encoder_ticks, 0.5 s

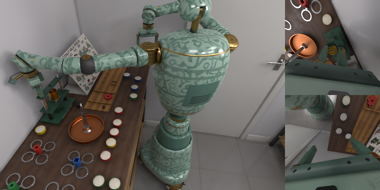R joints 124 -16 -95 81 -91 99 -116, 313 161 314, 0 -1 -100, 0 100 -1, 110. L joints 93 105 -83 37 127 -117 -97, 85 820 220, 0 -4 -100, 93 36 -1, 29. Torso joints 378. Base. Camera -765 526 892, 71 -23 -67, -28 -96 4
3460,1864,969,2972,1016,3180,724,110,3106,3240,1104,2471,3491,713,944,29,378,0,0,2048

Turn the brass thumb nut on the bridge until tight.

3460,1864,969,2972,1016,3179,724,110,3106,3234,1108,2461,3489,709,928,44,378,0,0,2048
